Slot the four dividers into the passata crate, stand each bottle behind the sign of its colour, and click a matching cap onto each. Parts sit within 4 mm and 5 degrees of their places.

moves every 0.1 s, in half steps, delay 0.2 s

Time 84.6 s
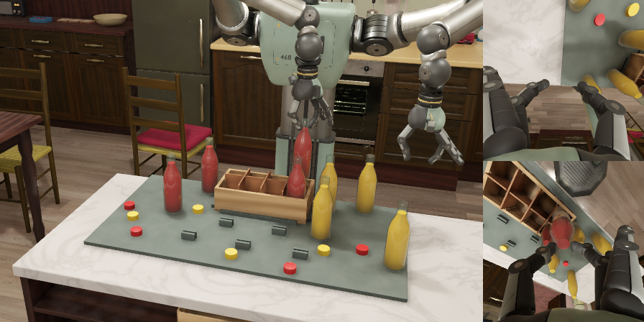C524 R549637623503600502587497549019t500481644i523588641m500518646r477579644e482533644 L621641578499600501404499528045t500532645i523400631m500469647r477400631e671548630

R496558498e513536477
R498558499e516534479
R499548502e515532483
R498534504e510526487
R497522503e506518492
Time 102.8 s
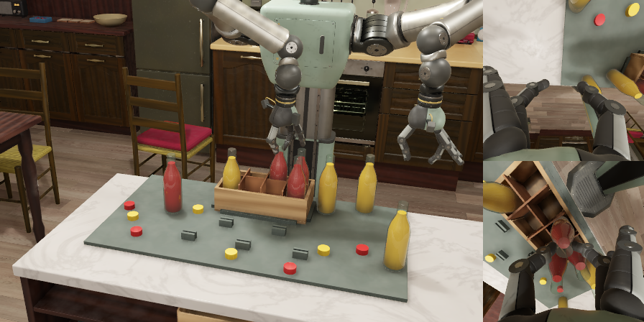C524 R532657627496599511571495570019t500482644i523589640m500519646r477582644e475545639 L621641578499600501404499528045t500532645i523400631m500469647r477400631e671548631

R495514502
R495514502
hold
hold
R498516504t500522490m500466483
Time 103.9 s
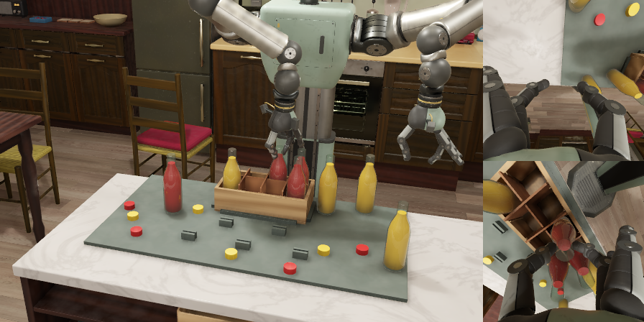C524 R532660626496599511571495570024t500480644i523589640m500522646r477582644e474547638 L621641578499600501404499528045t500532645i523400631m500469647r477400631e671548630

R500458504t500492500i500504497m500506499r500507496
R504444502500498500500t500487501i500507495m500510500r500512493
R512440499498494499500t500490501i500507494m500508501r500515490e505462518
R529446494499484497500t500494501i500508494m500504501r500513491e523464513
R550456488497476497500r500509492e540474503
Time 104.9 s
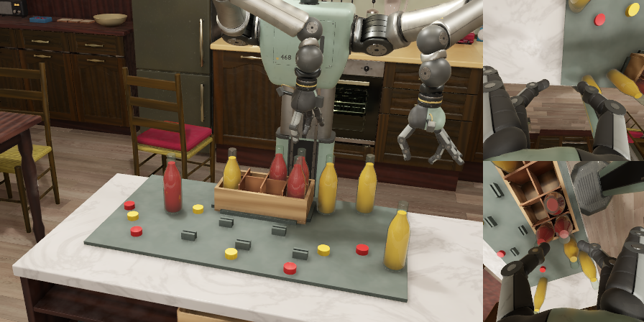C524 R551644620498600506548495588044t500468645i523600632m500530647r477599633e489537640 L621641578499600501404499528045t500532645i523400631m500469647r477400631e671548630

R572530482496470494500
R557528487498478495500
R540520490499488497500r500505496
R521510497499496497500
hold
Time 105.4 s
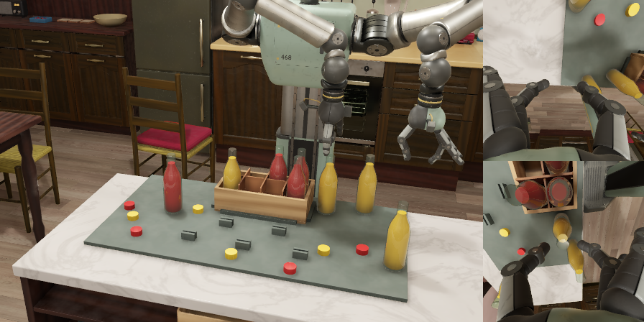C524 R569651615501600505526495596044t500468645i523602629m500530647r477598634e505543637 L621641578499600501404499528045t500532645i523400631m500469647r477400631e671548630

hold
Rr500502498
hold
hold
R497512501t500504500m500496500
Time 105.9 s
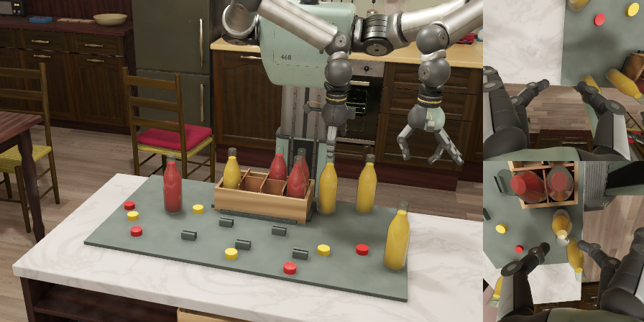C524 R570651615502600504526495596044t500468645i523602629m500530647r477601631e506543637 L621640578499600501404499528045t500532645i523400631m500469647r477400631e671548630

R497526501t500505500m500495500e512512497
R497534503497500501500t500505500m500495500e513516495
R497534503t500505500m500495500
R498528504500500500500t500505500m500495500
R499518502t500505500m500495500
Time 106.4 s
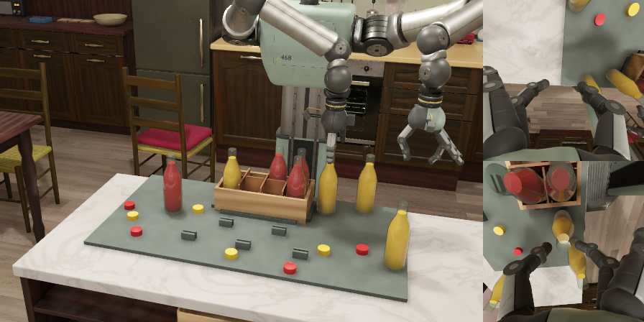C524 R570658615501600503526496596034t500473645i523602629m500525647r477600631e507546636 L621641578499600501404499528045t500532645i523400631m500469647r477400631e671548630

R498508504t500505500m500495500
Rt500505500m500495500
Rt500505500m500499500
Rt500501500m500498500
Rt500511495i500497502m500481492r500501499
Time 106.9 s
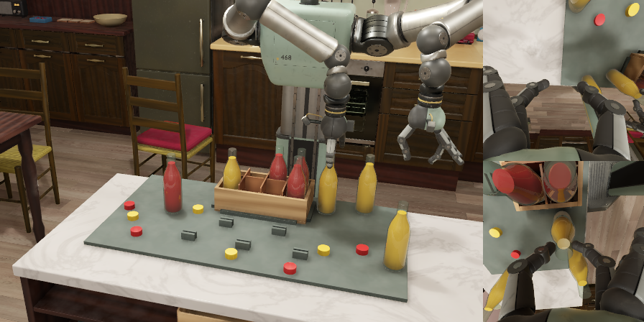C524 R570661615501600504526496596024t500479645i523602629m500521647r477600631e508548635 L621641578499600501404499528045t500532645i523400631m500469647r477400631e671548630

Rt500523489i500495505m500464481r500498502
Rt500531484i500494505m500455471r500495504
Ri500494505r500493506
Ri500492506r500493505
Ri500495504r500493505
Rr500494504
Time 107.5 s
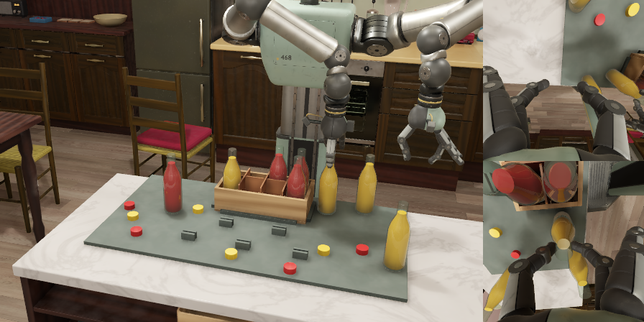C524 R570661615501600504526496596019t500481644i523592638m500518646r477594637e508548635 L621641578499600501404499528045t500532645i523400631m500469647r477400631e671548630

Rr500494504
hold
R497496503i500499500r500497502
hold
hold
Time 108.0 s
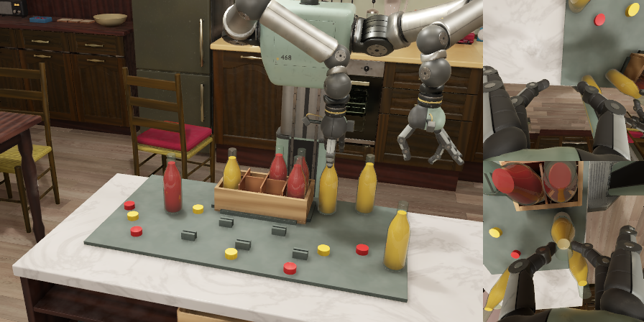C524 R570661615501600504526496596019t500481644i523589640m500518646r477586642e508548635 L621641578499600501404499528045t500532645i523400631m500469647r477400631e671548630

Ri500495503
Ri500494504
R498486504
R498466504
R498438504i500500499
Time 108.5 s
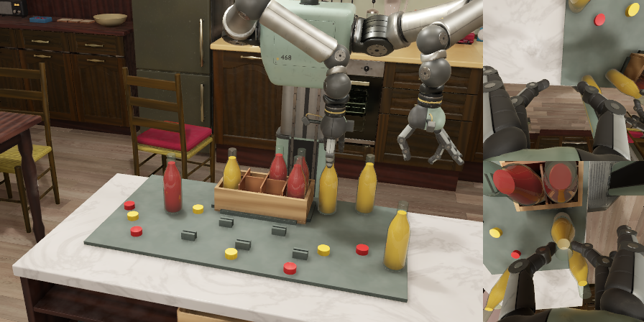C524 R569660615501600504526496596019t500481644i523584643m500518646r477585642e507548635 L621641578499600501404499528045t500532645i523400631m500469647r477400631e671548630

R498408504
R500392504
R497388505i500497501e491438533
R494390508i500495502e490440535
R490390508e488444536
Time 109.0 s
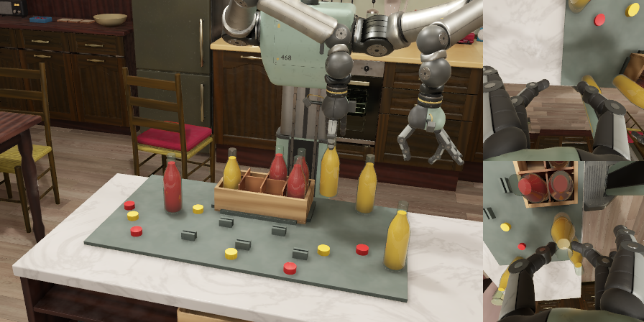C524 R570640615501600503526496596019t500481644i523583643m500518646r477585642e504535641 L621640578499600501404499528045t500532645i523400631m500469647r477400631e671548631

R482392511500494500500e482444540
R471398515501482498500e477444545
R455410521502474501500e467448547
R439426527502472501500e455456545
R425446534500470500500e440464545
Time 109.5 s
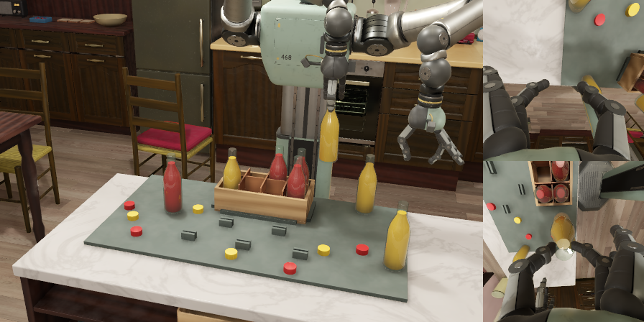C524 R564613617501600504517496598019t500481644i523578644m500518646r477585642e496519653 L621641578499600501404499528045t500532645i523400631m500469647r477400631e671548630

R412462539500466500500e429470544
R406476541502466501500e424478544
R406490542502466501500e425486543
R406502542502466501500e425494543
R406512541502466501500e427500539
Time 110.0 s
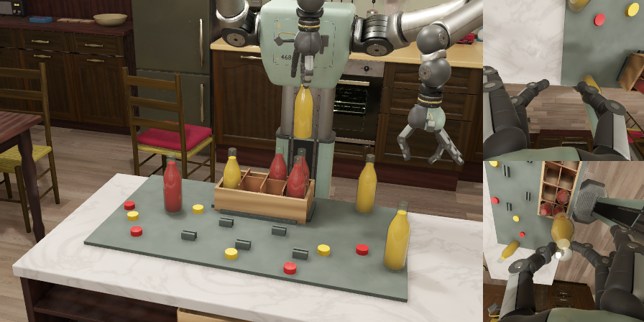C524 R540602627500600504483496599019t500481644i523578645m500518646r477585642e475512666 L621640578499600501404499528045t500532645i523400631m500469647r477400631e671548630

R407526534499466502500e431508534
R410542527499466502500e438516524
R416556519502472501500e446524512
R423566513502482501500e453530502
R430570509499490502500e458534496
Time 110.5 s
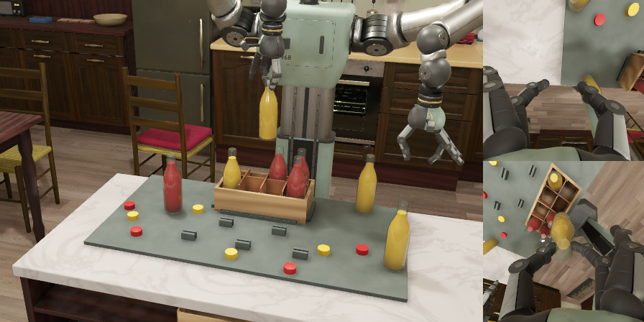C524 R515613635499600505454495589019t500481644i523578645m500518646r477585642e456515674 L621640578499600501404499528045t500532645i523400631m500469647r477400631e671548630

R438570506e462536491
R450560503e470534488
R463544503e481526489
R479526503e491516491
R488514503500500500500e496510494
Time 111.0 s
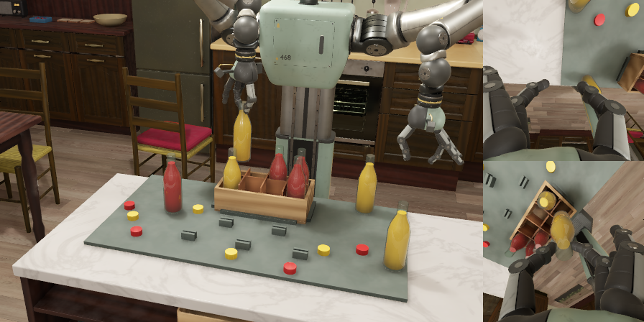C524 R501630636498600505450495587019t500481644i523578645m500518646r477585642e446524673 L621641578499600501404499528045t500532645i523400631m500469647r477400631e671548631

R495504502e500504496
hold
R499496502
R498496504
hold
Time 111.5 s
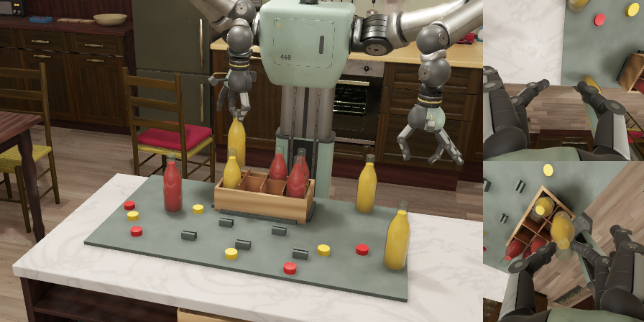C524 R499633636498600505450495587019t500481644i523578645m500518646r477585642e445526672 L621641578499600501404499528045t500532645i523400631m500469647r477400631e671548631

hold
R501498503
R503502503
R501508503
R501516503
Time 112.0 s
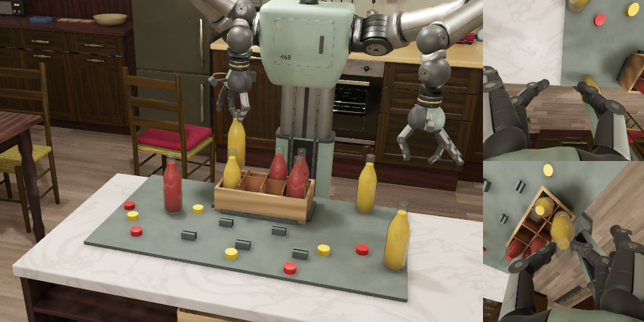C524 R499634636498600504450495587019t500481644i523578645m500518646r477585642e445526671 L621641578499600501404499528045t500532645i523400631m500469647r477400631e671548630

R502526501
R502536496
R501550498
R497560501e494554460
R497558503e491560463
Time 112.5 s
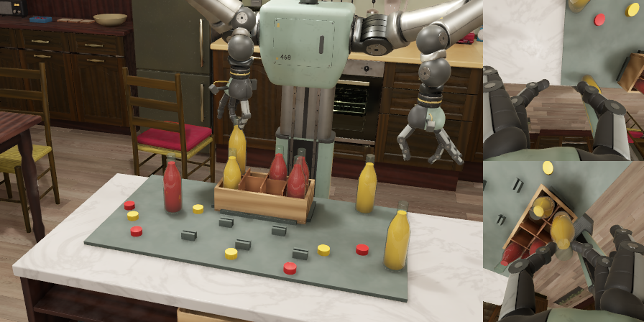C524 R500644636498600505450495587019t500481644i523578645m500518646r477585642e446531665 L621641578499600501404499528045t500532645i523400631m500469647r477400631e671548630

R497550503e500542471
R497534503
R498520504
R501512503
R501508503
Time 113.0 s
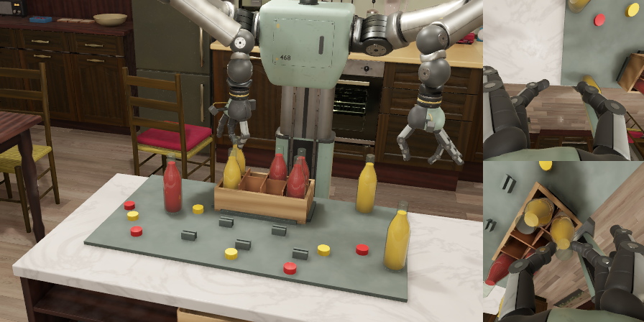C524 R499657635499600505451495587019t500481644i523578645m500518646r477585642e445542658 L621641578499600501404499528045t500532645i523400631m500469647r477400631e671548631

R500512504
R499514506
R498512508
R497512505
hold
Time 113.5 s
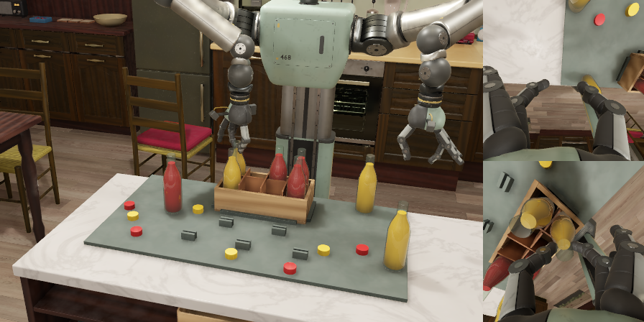C524 R500659636498600504451496587019t500482644i523578645m500518646r477585642e445543657 L621640578499600501404499528045t500532645i523400631m500469647r477400631e671548630

hold
R497516505t500522490m500465482
Rt500508497m500487496e498522490
Rt500499500m500499500
Rm500499500
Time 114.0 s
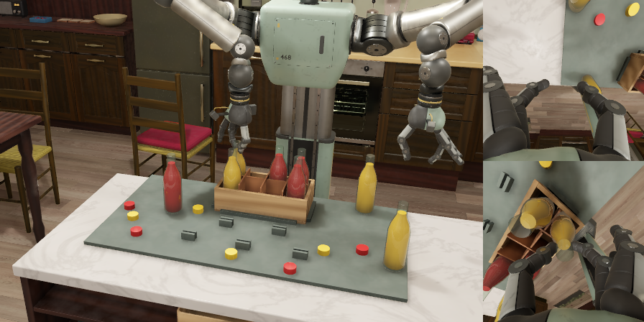C524 R500659636498600504451496587019t500482643i523578645m500519646r477585642e445544656 L621641578499600501404499528045t500532645i523400631m500469647r477400631e671548630

R496508505t500499500m500499500e497516497
R497496505t500499500m500499500e490512502
R499476506t500497500i500502499m500502500r500501499e494498508
R499458506t500492501i500509496m500506500r500506496
R497446503t500488501i500513493m500510500r500510493
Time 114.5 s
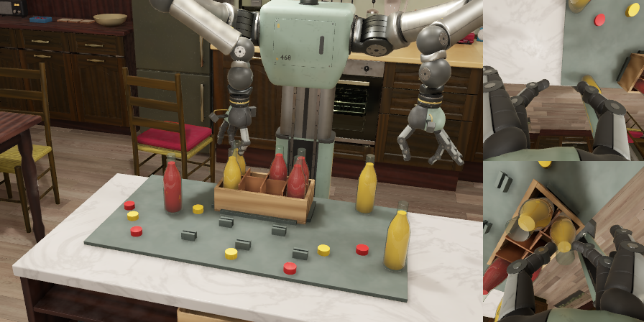C524 R499659636498600504451495587025t500478644i523578644m500521647r477585642e443546657 L621641578499600501404499528045t500532645i523400631m500469647r477400631e671548631

R490444498t500491501i500514492m500508500r500511492
R474450486i500513491r500510493
R452462476i500511492r500508493
R432476466i500509493r500506495
R416490463e472502533
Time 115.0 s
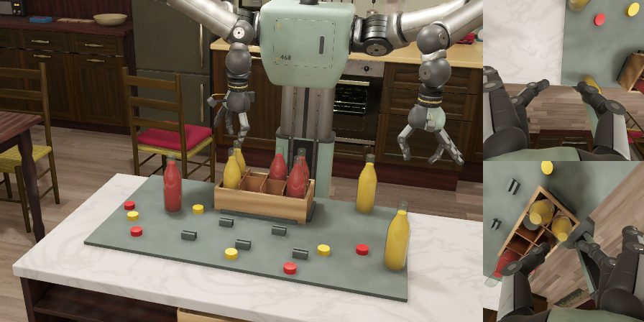C524 R495647634498600504450496587044t500469645i523595635m500530647r477598633e439540665 L621640578499600501404499528045t500532645i523400631m500469647r477400631e671548630

R412502462
R410508461497500501500
R411512463
R411514463
R415516465e480534504
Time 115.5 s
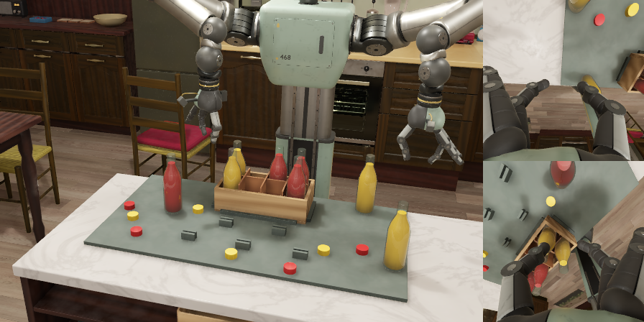C524 R473646622499600504450496587045t500468645i523602630m500531647r477602629e431543674 L621640578499600501404499528045t500532645i523400631m500469647r477400631e671548630

R419516465500500500500
R433514474
R454510481
R477504492
hold
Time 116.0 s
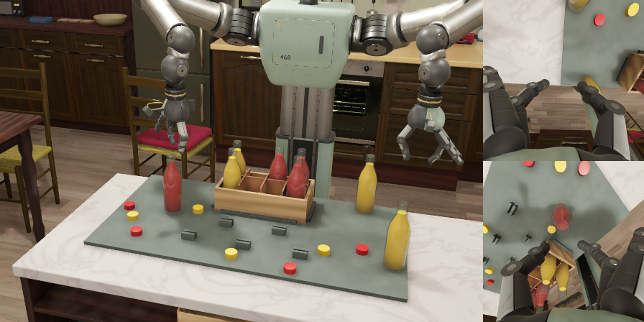C524 R452651613499600504450496587045t500468645i523602630m500531647r477602629e427549674 L621640578499600501404499528045t500532645i523400631m500469647r477400631e671548631

hold
hold
hold
hold
R501500503
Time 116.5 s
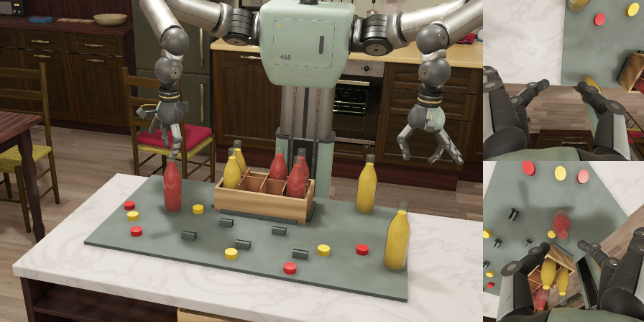C524 R450651612498600503450496587045t500468645i523602630m500531647r477602629e427549674 L621640578499600501404499528045t500532645i523400631m500469647r477400631e671548631

R504500502
hold
hold
hold
R498514504498500499500t500504500m500497500
R497528505t500505500m500495500e493524497
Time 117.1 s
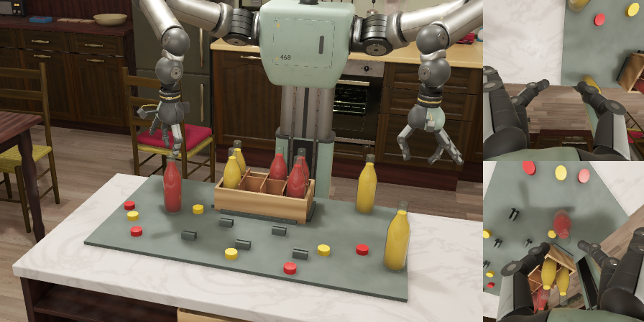C524 R450651612498600503450496587045t500468645i523602630m500531647r477602629e427549674 L621640578499600501404499528045t500532645i523400631m500469647r477400631e671548631

R497536505t500505500e490536493
R499536502t500505500m500495500
R499530502t500505500m500495500
R499518502t500505500m500495500
R501508503t500505500m500495500
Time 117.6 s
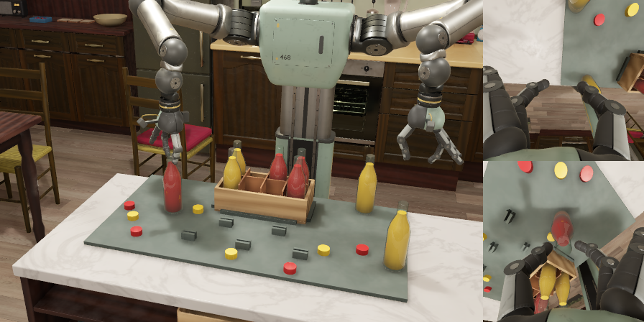C524 R450660612499600503450497587032t500475645i523602630m500524647r477602629e426556673 L621640578499600501404499528045t500532645i523400631m500469647r477400631e671548631

Rt500505500m500495500
Rt500505500m500495500
Rt500505499m500492498
Rt500517493i500497503m500475489r500496503
Rt500527486i500494505m500461477r500494505
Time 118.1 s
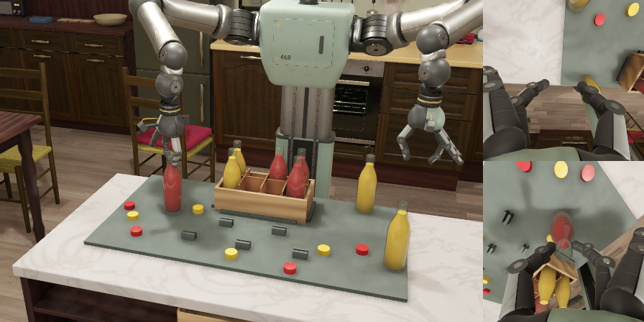C524 R450661612499600503450497587023t500479645i523602630m500520647r477602629e425556673 L621640578499600501404499528045t500532645i523400631m500469647r477400631e671548631

Rt500531483m500457472r500494505
Rt500531483i500494505m500457472r500494505
Rt500530484i500494505r500494505
Ri500493505r500493505
Rr500493504
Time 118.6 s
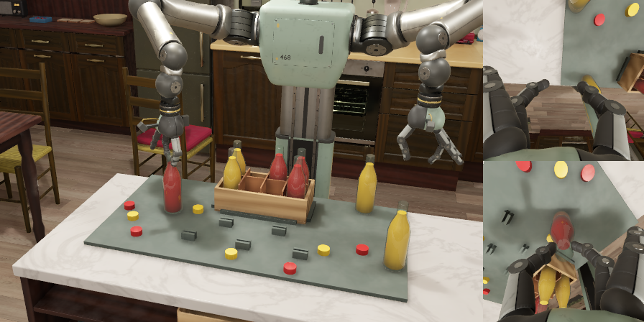C524 R450661612499600503450497587019t500481644i523595636m500518646r477594636e425557673 L621640578499600501404499528045t500532645i523400631m500469647r477400631e671548631

hold
R498496504i500496503r500495503
Ri500495503r500493504
hold
R501496503i500499500
Ri500499500r500497501
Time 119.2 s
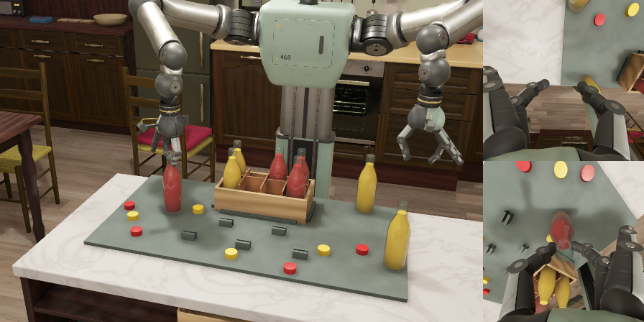C524 R450661613499600503450497587019t500481644i523586642m500518646r477584643e425557673 L621640578499600501404499528045t500532645i523400631m500469647r477400631e671548631

Ri500498501
R504484502i500496502r500498501
R506464501
R524446491
R548432478i500497501m500456472r500498500
R571432466
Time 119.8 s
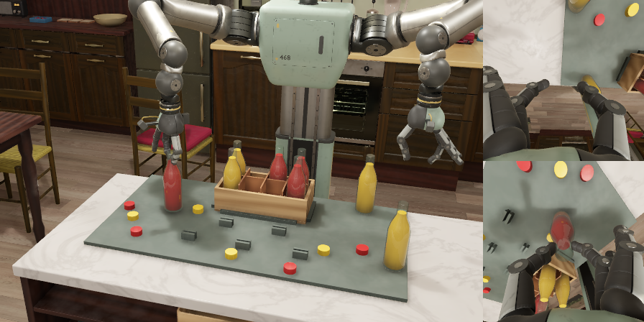C524 R451657612499600503450497587019t500481644i523582644m500518646r477579645e426554673 L621640578499600501404499528045t500532645i523400631m500469647r477400631e671548631

R586440462500496500500
R593448466500492500500i500498501
R596452474500490500500e560470451
R598454483500488500500e562466456
R599454491500486500500e570454464
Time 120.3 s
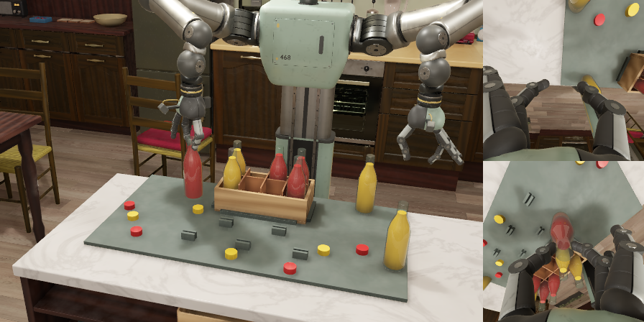C524 R474641602498600503446497584019t500481644i523578645m500518646r477577645e439546661 L621641578499600501404499528045t500532645i523400631m500469647r477400631e671548631

R600456498500484500500e570456468
R602458503500486500500e566468471
R604464508500486500500e562478471
R601472516500486500500e561484473
R598486525500488500500e556490475
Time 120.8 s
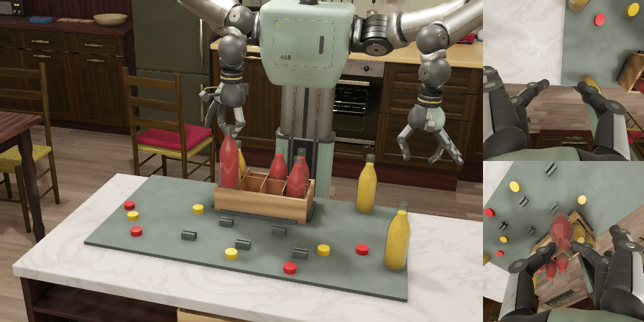C524 R500632601497600503436496577019t500481644i523578645m500518646r477577645e457536652 L621641578499600501404499528045t500532645i523400631m500469647r477400631e671548631

R592498536500492500500e548498476
R577506538499494497500e539504478
R553510533e527506484
R529508524
R514506517500500500500
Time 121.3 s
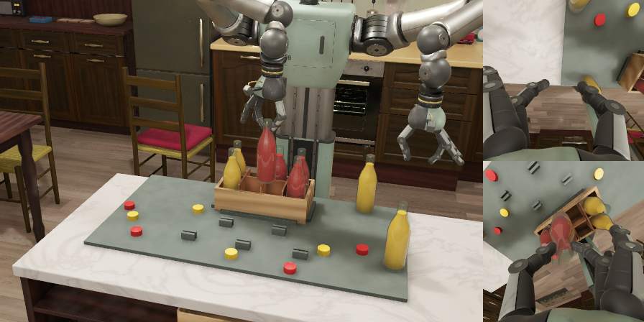C524 R525632608497600503430496571019t500481644i523578645m500518646r477577645e468535647 L621641578499600501404499528045t500532645i523400631m500469647r477400631e671548631

R507502510
hold
R500494504
hold
hold
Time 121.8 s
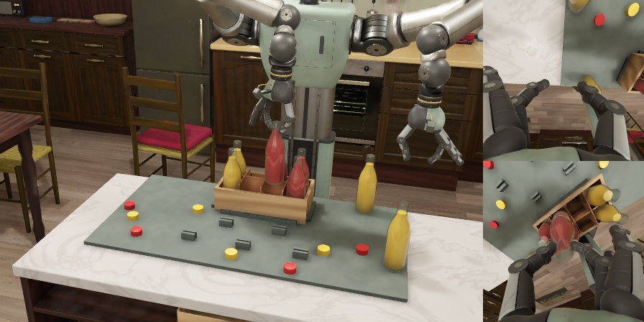C524 R528633610497600503430496571019t500481644i523578645m500518646r477577645e470536646 L621641578499600501404499528045t500532645i523400631m500469647r477400631e671548631

hold
hold
R496494505
hold
hold
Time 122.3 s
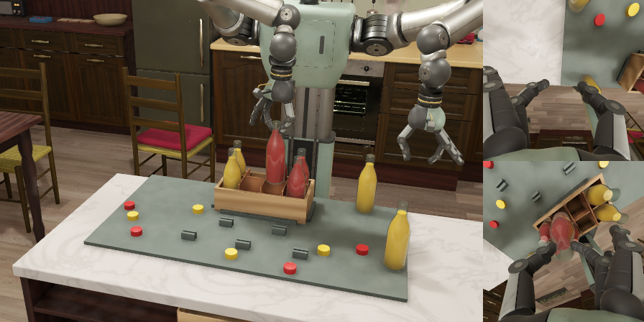C524 R527633610497600503430496571019t500481644i523578645m500518646r477577645e469536646 L621641578499600501404499528045t500532645i523400631m500469647r477400631e671548631

R498496504
hold
hold
R498498504
R496504505
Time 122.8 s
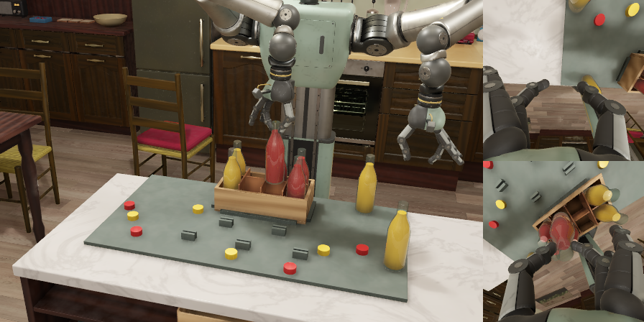C524 R527634610497600503430496571019t500481644i523578645m500518646r477577645e469536646 L621641578499600501404499528045t500532645i523400631m500469647r477400631e671548631

R496510505
R497516505
R499526506
R499536506
R499550506
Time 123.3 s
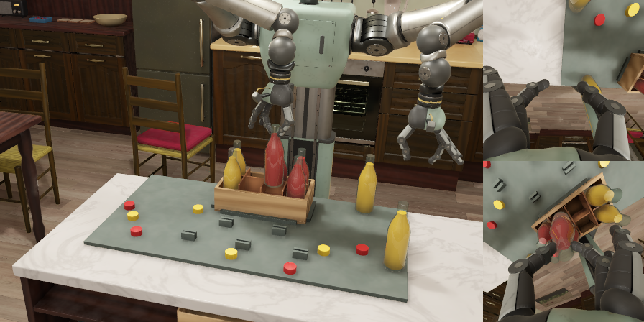C524 R527638611497600503430496571019t500481644i523578645m500518646r477577645e469539644 L621641578499600501404499528045t500532645i523400631m500469647r477400631e671548631

R499560506
R499558506
R499548506
R498534504
R498520504
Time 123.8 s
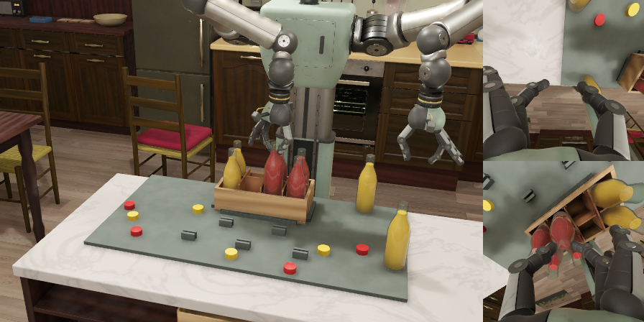C524 R527653612497600503430496571019t500481644i523578645m500518646r477577645e469549639 L621641578499600501404499528045t500532645i523400631m500469647r477400631e671548631

R498512504
R498508504e508504497
R500510500e511506494
R502514496e510514492
R501514498e508514493
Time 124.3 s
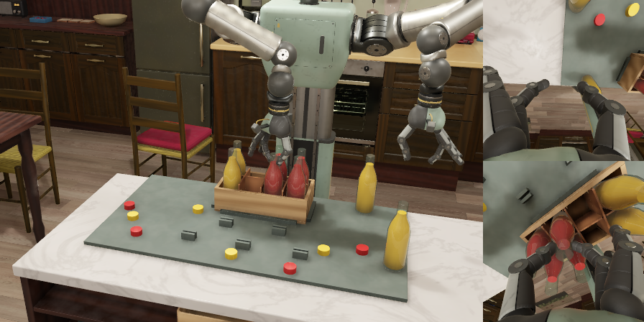C524 R527659612497600503430496571019t500481644i523578645m500518646r477577645e471551638 L621641578499600501404499528045t500532645i523400631m500469647r477400631e671548631

Rt500528486e506508496
Rt500529485
hold
R497516503t500522490m500465482 L496498498
R497518503t500508497m500487496 L486502483500494500500
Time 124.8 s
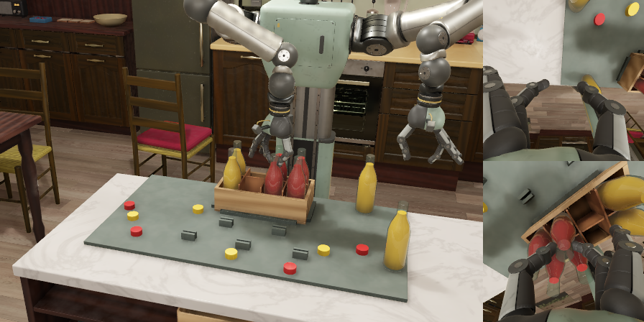C524 R528660611497600503430496571019t500482643i523578645m500519646r477577645e471551638 L621641578499600501404499528045t500532645i523400631m500469647r477400631e671548630

R497518503t500499500m500499500 L475506460501488498500
R497518503m500499500 L464510439499478497500
Rt500499500m500499500 L455512426499466497500
R498500504t500499500m500499500 L454512424499462497500
R497490505t500496500i500503499m500501500r500503499 L456514423499462497500
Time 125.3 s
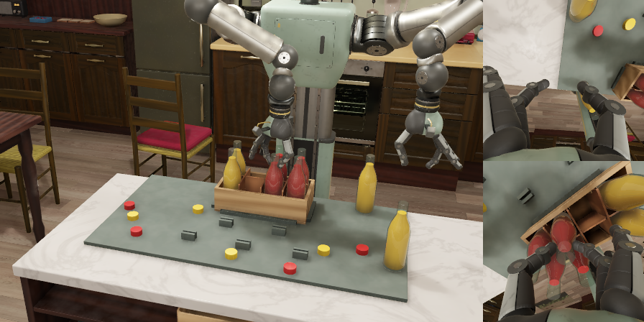C524 R528662611497600503430496571024t500480643i523578645m500522646r477577645e471553637 L615643568500600501401500515045t500532645i523400631m500469647r477400631e659548621

R499474506t500491501i500510495m500506500r500510495 L462518425499464497500
R499456506t500486501i500514492m500510500r500514493 L465524427499464497500
R496444505t500491501i500514492m500508500r500517490 L471526438497472497500
R487438505i500513491m500504500r500515490 L481522456498484499500
R466442511i500511492r500511492 L490512478498494499500
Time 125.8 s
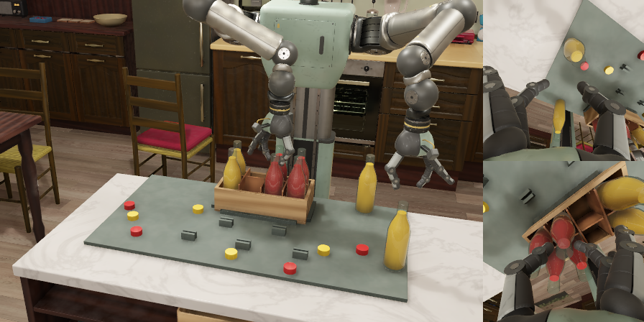C524 R528655611497600503430496571040t500471644i523588640m500528647r477588640e470547639 L604649547502600502402502480045t500532645i523400631m500469647r477400631e637554607

R442450515i500508493r500507495
R419464518
R404476517r500501499e427486548
R398486517499500497500r500502498e425492553
R396492516e425498558
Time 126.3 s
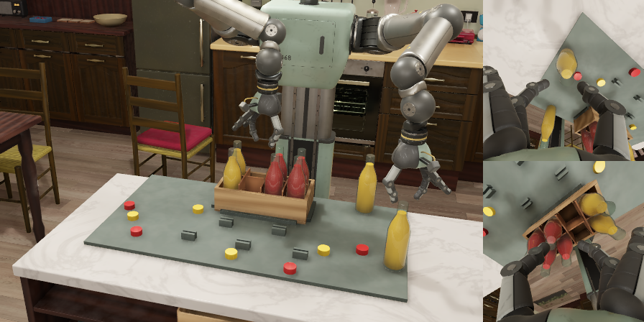C524 R511642614497600503430496571045t500468645i523602630m500531647r477601631e455541650 L602651542503600501403503476045t500532645i523400631m500469647r477400631e633556606

R396494516
R400496516498500499500
R400496516
R397496519
R397496519500500500500e452510561
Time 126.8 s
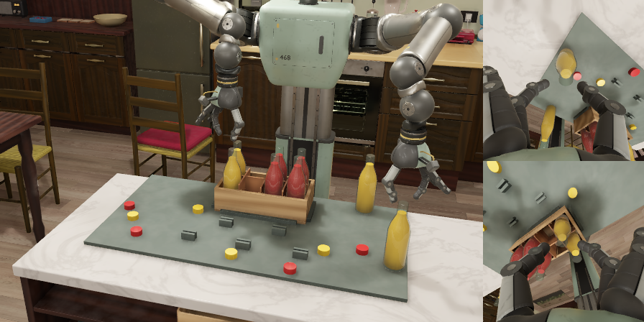C524 R486641617500600501430499571045t500468645i523602629m500531647r477601631e435542668 L602652542503600501403503476045t500532645i523400631m500469647r477400631e633556606

R399498518499500497500e460512559
R402498517
R408498517
R427498515
R450498512
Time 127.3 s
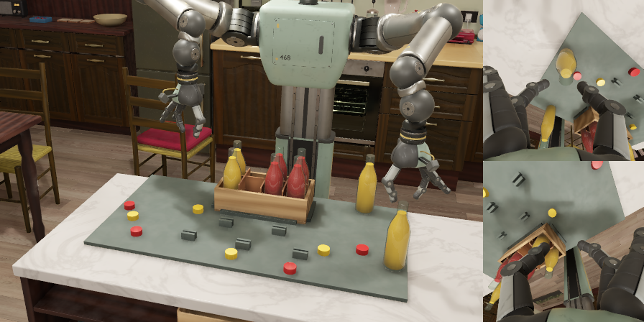C524 R455641622501600500429501571045t500468645i523602629m500531647r477601631e423546685 L602651542503600501403503476045t500532645i523400631m500469647r477400631e633556606

R475496506
R494498504
hold
hold
hold
